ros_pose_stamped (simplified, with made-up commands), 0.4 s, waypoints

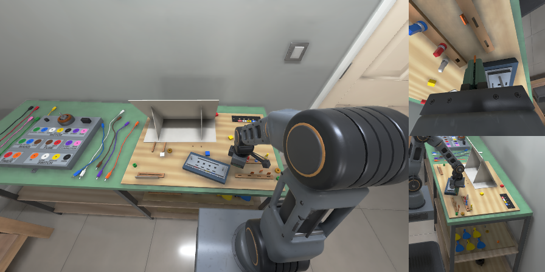R 358 35 69, 0 0 -100, -93 36 0, 1. Base. Head 2 50. Camera 17 169 661, 64 2 -77, 4 -100 0
pose: {position: {x: 0.3581, y: 0.0352, z: 0.0688}, orientation: {x: 0.564, y: -0.826, z: 0.001, w: 0.002}}
gripper: {position: 0.0014}
base: {forward: 0.0000, left: 0.0000, turn_left: 0.000}
head: {pan: 0.038, tilt: 0.875}

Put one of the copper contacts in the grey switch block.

pose: {position: {x: 0.3423, y: 0.1083, z: 0.1097}, orientation: {x: 0.573, y: -0.820, z: 0.001, w: 0.002}}
gripper: {position: 0.0000}
